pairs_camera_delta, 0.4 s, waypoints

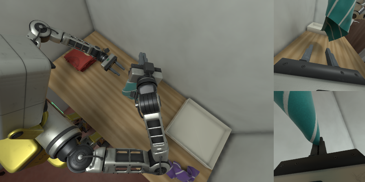R 22 -138 489, -8 -84 54, -95 -10 -30, 2. L -107 -131 819, 79 62 5, -57 76 -32, 43. Base. Camera 1653, 8 -34 -94

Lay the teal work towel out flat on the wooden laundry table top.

R: position x=-3 y=-1 z=+1 rotation rx=+1.3 ry=-6.3 rz=-8.6 grip=+1 | L: position x=+2 y=-7 z=-4 rotation rx=-0.9 ry=+1.6 rz=+1.9 | base forward=+0 left=+0 turn_left=+0.0
